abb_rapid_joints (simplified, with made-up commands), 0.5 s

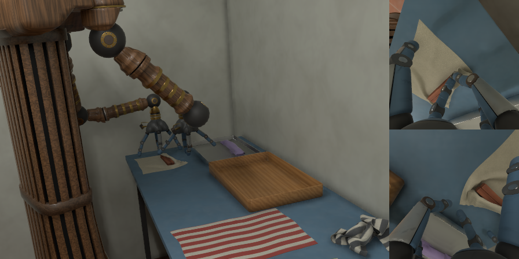R joints 23 44 -85 90 44 -93 -1, 594 36 78, 0 0 -100, 42 91 0, 21, tips 0 -20 179, 146 0 158, 0 21 179, -145 0 158. L joints 70 30 -87 97 40 -98 -93, 572 264 40, -7 -16 -98, 42 89 -17, 0, tips 0 9 180, 116 0 177, 0 -9 180, -116 0 177. Torso joints 511. Base. Camera -579 -1548 725, 59 76 -26, 77 -63 -8
T_ROB_R: MoveAbsJ [23.1,43.7,-85.4,90.4,43.5,-93.2,-1.3], v10, fine, tool0;
T_ROB_R: g_MoveTo 20.9;
T_ROB_R: Set_thumb [0.0,-19.9,178.5];
T_ROB_R: Set_index [146.1,-0.1,157.6];
T_ROB_R: Set_middle [0.5,20.6,179.3];
T_ROB_R: Set_ring [-145.5,0.0,157.6];
T_ROB_L: MoveAbsJ [70.1,29.8,-87.3,97.2,40.0,-98.0,-92.6], v10, fine, tool0;
T_ROB_L: g_MoveTo 0.0;
T_ROB_L: Set_thumb [0.0,9.0,180.2];
T_ROB_L: Set_index [115.6,0.0,176.8];
T_ROB_L: Set_middle [-0.2,-8.6,179.9];
T_ROB_L: Set_ring [-115.6,0.0,177.0];
Set_torso [511.4];
Set_base [0.0,0.0,0.0];

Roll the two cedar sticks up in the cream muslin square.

T_ROB_R: MoveAbsJ [22.7,43.6,-85.3,90.2,43.5,-93.3,-1.2], v10, fine, tool0;
T_ROB_R: g_MoveTo 30.2;
T_ROB_R: Set_thumb [0.0,-25.9,178.5];
T_ROB_R: Set_index [146.1,-0.1,157.8];
T_ROB_R: Set_middle [0.5,25.6,178.3];
T_ROB_R: Set_ring [-145.8,0.0,157.3];
T_ROB_L: MoveAbsJ [70.1,29.7,-87.4,97.0,39.8,-97.9,-92.6], v10, fine, tool0;
T_ROB_L: Set_thumb [0.0,-16.0,163.3];
T_ROB_L: Set_index [116.5,0.0,176.9];
T_ROB_L: Set_middle [-0.2,25.4,154.9];
T_ROB_L: Set_ring [-116.0,0.0,177.5];
Set_base [-0.3,-0.1,0.0];
